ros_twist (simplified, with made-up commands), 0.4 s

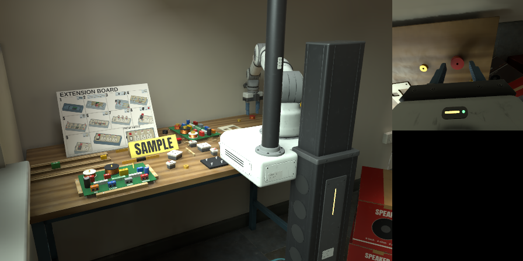R 734 -300 38, -1 0 -100, 5 -100 0, 56. Base. Camera -860 716 544, 88 -36 -31, -39 -92 -2

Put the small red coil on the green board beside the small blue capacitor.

twist: {linear: {x: -0.002, y: 0.002, z: -0.054}, angular: {x: 0.01, y: 0.02, z: 0.00}}
gripper: {position: 0.056}
cmd_vel: {linear: {x: 0.000, y: 0.000}, angular: {z: 0.000}}
